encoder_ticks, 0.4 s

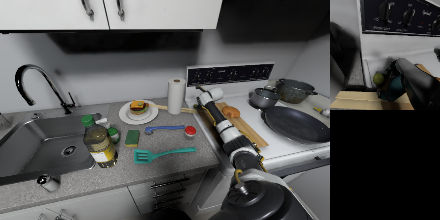R joints 27 51 72 31 -63 56, 530 -643 37, 33 18 -93, 49 -87 0, 34, tips 15 11 123, 15 76 126, 6 44 74, -10 40 66, -21 39 60. Torso joints 353. Base. Head -33 37. Camera 80 -54 551, 65 -43 -63, -54 -84 1
2357,2623,2863,2396,1332,2680,34,15,11,123,15,76,126,6,44,74,-10,40,66,-21,39,60,353,0,0,2048,1673,2469

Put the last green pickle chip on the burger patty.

2389,2582,2849,2315,1313,2723,28,15,17,125,15,76,125,6,44,74,-10,40,66,-21,39,60,353,0,0,2048,1673,2469
